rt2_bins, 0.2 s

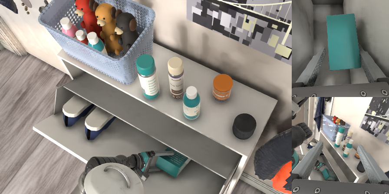R 295 -71 1632, -18 98 -11, 96 20 17, 80. L 221 314 1020, 82 2 -57, -49 -48 -73, 70. Camera 203 -140 2555, -1 45 -89, 97 -21 -11

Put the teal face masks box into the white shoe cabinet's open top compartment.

0 128 128 128 128 128 128 0 121 120 143 122 131 125 31
